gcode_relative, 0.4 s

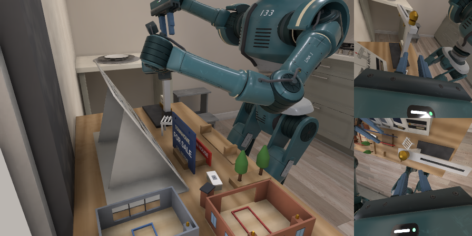R 423 -102 336, 0 31 -95, 42 -86 -28, 29. L 488 83 244, -41 -83 -36, -91 41 9, 26. Base. Camera 722 765 394, -33 -86 -40, -93 36 -1

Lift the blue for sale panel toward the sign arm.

T1 G91 G1 X-21.6 Y-40.6 Z-16.2 A8.4 B-5.7 C12.3 S29.2
T2 G91 G1 X5.0 Y53.3 Z-22.5 A14.2 B-4.7 C4.7 S26.4
